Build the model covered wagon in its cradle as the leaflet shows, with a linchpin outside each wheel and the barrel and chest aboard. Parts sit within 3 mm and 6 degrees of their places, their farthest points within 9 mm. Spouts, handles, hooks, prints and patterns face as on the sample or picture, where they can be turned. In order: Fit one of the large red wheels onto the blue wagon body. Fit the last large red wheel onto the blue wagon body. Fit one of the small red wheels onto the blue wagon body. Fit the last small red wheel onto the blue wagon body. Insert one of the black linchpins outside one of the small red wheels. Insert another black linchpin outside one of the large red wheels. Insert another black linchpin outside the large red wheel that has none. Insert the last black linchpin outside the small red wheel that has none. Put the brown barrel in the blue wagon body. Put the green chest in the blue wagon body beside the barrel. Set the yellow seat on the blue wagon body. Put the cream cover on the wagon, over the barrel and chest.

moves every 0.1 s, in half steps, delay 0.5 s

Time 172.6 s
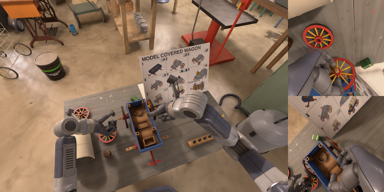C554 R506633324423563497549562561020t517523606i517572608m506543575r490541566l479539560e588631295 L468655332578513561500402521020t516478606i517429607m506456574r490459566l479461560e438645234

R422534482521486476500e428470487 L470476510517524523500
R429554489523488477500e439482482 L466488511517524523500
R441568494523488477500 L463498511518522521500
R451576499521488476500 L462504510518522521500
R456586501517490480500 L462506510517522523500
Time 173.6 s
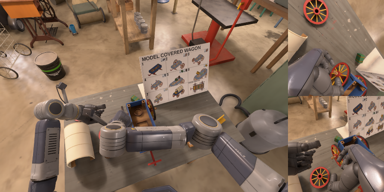C554 R466643315459590515547507588020t517523606i517572608m506543575r490541566l479539560e548612293 L455643336589534530541412478020t516478606i517429608m506456574r490459566l479461560e426630242

R494534503 L467516510517524523500
L469516508518522524500
L469516508520522523500
L469516508518524521500
L469516508517524523500
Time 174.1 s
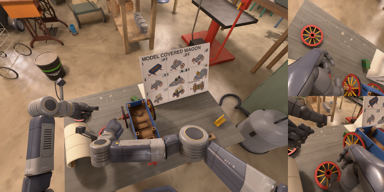C554 R457666318464592518544500590020t517523606i517572608m506543575r490541566l479539560e542617286 L445647339585550517551427454020t516478606i517429608m506456574r490459566l479461560e425627243

L469516508518522524500
L470518507518522524500
L470520507517524523500e497494500
L472518508517524523500
L470518507517522523500
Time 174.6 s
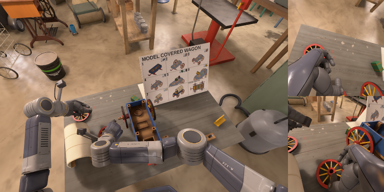C554 R457669318464591518544500590020t517523606i517572608m506543575r490541566l479539560e542618286 L435653341576565508551449431020t516478606i517429608m506456574r490459566l479461560e424626244

L472520506518524521500
L472520506518524521500
L467522507518522524500
L465524510517522523500
L466524508514520520500
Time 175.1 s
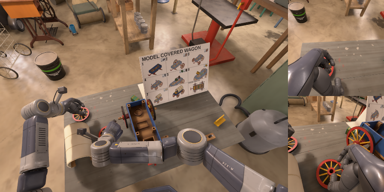C554 R457669318464591518544500590020t517523606i517572608m506543575r490541566l479539560e542618286 L425659344561579504542472414020t516478606i517429608m506456574r490459566l479461560e424626244

L469522506513516516500
L483512503508508508500
L497502500
R503498497 L501498499
hold
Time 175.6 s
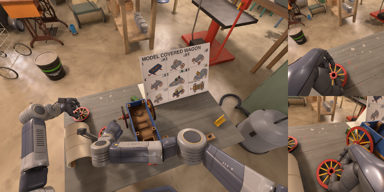C554 R457669318464591518544500590020t517523606i517572608m506543575r490541566l479539560e542618286 L415667347545589506525494403020t516478606i517429608m506456574r490459566l479461560e425626246

hold
R500516500501498499500
R499534504
R496538504501498501500 L503498497
R494532503
R496524501
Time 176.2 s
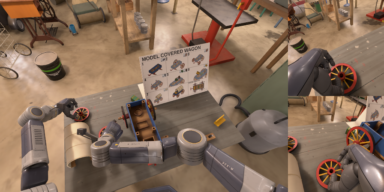C554 R457669318463591518544500590020t517523606i517572608m506543575r490541566l479539560e542618286 L411669348540591508520500402020t516478606i517429608m506456574r490459566l479461560e426626247

R499518501
R500510500
hold
hold
hold
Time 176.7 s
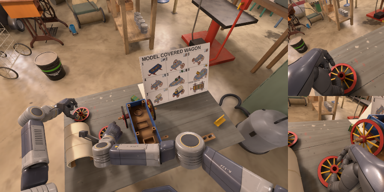C554 R455678319463591518543500590020t517523606i517572608m506543575r490541566l479539560e540621282 L411669348540591508520500402020t516478606i517429608m506456574r490459566l479461560e426626246

Rt500505500i500495500
hold
Ri500495500
Ri501495500
Rt499497500i501495500
Ri500495500
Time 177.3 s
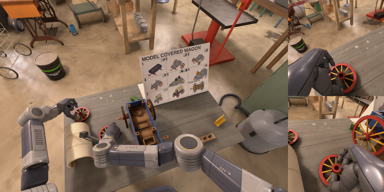C554 R455679319463591518543500590020t517523606i517571608m506543575r490541566l479539560e539621282 L411669347540591508520500402020t516478606i517429608m506456574r490459566l479461560e426626247

Ri500495500
Ri500496500
Rt500503499i500499499m500500499l500500499
Rt500508498i501496497m500500497r500500498l500500498
Rt501512496i502492495r500500497l500500497
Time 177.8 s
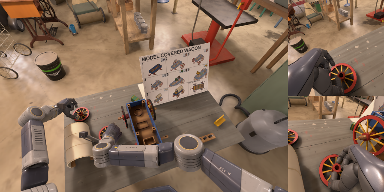C554 R455679319463591518543500590013t517525606i518563607m506543575r490541566l479539560e539621282 L411669347540591508520500402020t516478606i517429608m506456574r490459566l479461560e426626247

Ri502490495m500500497r500500497
Rt500510496i502487494m500500497r500500497l501500497
Rm500500497r500500497
Rt500509496i502487494m500500497r500500497l501501498
Rm500500497r500500497l500500498
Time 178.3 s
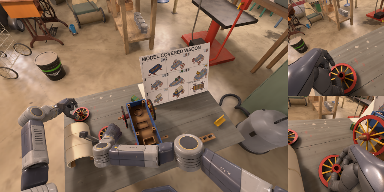C554 R455679319463591518543500590010t518527606i518561607m507543573r490541565l479539558e539621282 L411669347540591508520500402020t516478606i517429608m506456574r490459566l479461560e426626247

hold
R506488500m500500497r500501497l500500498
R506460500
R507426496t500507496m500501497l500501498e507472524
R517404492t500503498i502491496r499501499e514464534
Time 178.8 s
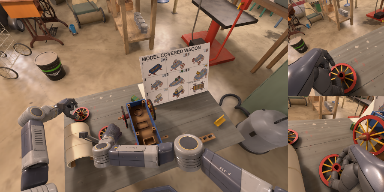C554 R455679319463591518543500590009t518529606i518562608m507543568r490540560l479540555e539621282 L411669347540591508520500402020t516478606i517429608m506456574r490459566l479461560e426626247

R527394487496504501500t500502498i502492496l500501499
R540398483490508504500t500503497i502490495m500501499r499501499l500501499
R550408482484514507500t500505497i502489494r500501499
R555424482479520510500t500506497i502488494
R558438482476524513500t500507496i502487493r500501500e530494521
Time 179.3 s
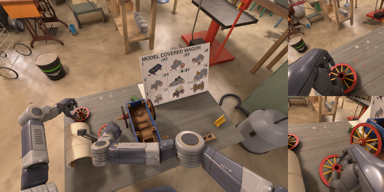C554 R456668319463591518543500590009t517529607i518562608m507544564r490541557l479540552e542616287 L411669348540591508520500402020t516478606i517429608m506456574r490459566l479461560e426626247

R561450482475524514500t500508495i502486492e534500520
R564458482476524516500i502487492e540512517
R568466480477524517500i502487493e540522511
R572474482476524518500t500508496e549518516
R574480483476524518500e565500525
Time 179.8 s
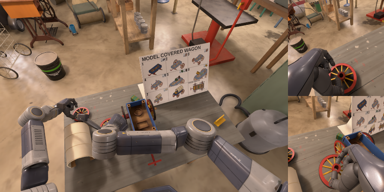C554 R467643314459590511553515583010t517529607i519562609m507545562r490543556l478542551e550612294 L411669348540591508520500402020t516478606i517429608m506456574r490459566l479461560e426626247

R576486483476524518500e575496527
R579490483477524520500e582506520
R579496486477522523500e585524506
R579502489477520523500e586538493
R579510492477520523500e595536487
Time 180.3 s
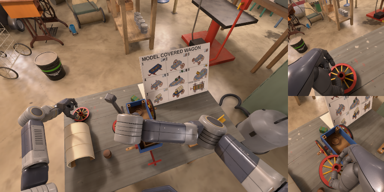C554 R485633309445584502565541563010t517529607i518562609m507545562r490543556l478542551e564615300 L411669348540591508520500402020t516478606i517429608m506456574r490459566l479461560e426626247

R579514494477520523500e607530480
R579520497479520524500e607538463
R576524500479518524500e595558442
R574530503480516525500t500504497i502490495e581572422
R569536507480516525500t500503497i502491495e566574405
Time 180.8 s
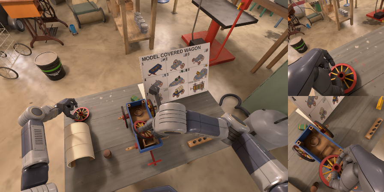C554 R506632306429571499565565538010t517529607i518562609m507545562r490543556l478542551e588622301 L411669348540591508520500402020t516478606i517429608m506456574r490459566l479461560e426626247

R564544510479516527500t500501498i502492495e550572397
R557548514479516527500e530566394
R549554518480514525500i501492496
R538560521482512527500
R524566518480512528500
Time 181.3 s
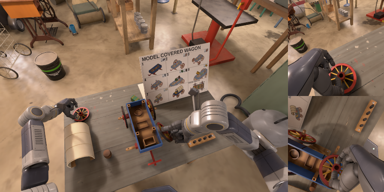C554 R526638306414552501551585513010t517529607i518562609m507545562r490543556l478542551e613638282 L411669348540591508520500402020t516478606i517429608m506456574r490459566l479461560e426626247

R507566516479512527500
R493560510483510523500t499503498i501491495
R482550501487506518500t499502499i501493497
R482534496492504511500t500503498i502491495
Rt499502498i501493496
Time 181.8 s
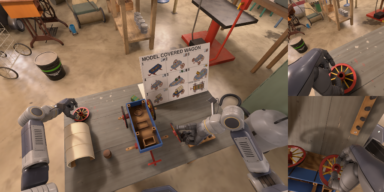C554 R538652312404527505527596489010t518528607i518561608m507545562r490543556l478542551e614654254 L411669347540591508520500402020t516478606i517429608m506456574r490459566l479461560e426626247

hold
hold
R500498497t500502499
R497496494499498501500
R493496493e507498504
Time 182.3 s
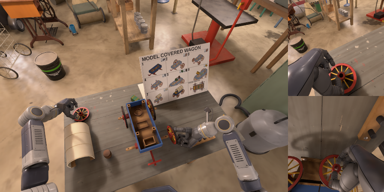C554 R535665313401511509508597475010t517528607i518562608m507545562r490543556l478542551e606659246 L411669348540591508520500402020t516478606i517429608m506456574r490459566l479461560e426626247

R492498494e504498501
R492498494
R492498494
R492500494
R492500494
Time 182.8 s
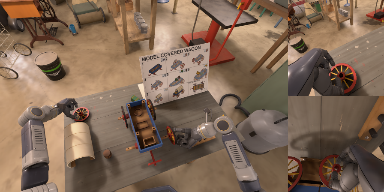C554 R535664313401511508508596475010t517528607i518561608m507545562r490543556l478542551e607659246 L411669348540591508520500402020t516478606i517429608m506456574r490459566l479461560e426626247

R490498493
R490498493
R490500496
R490500496
R492500494
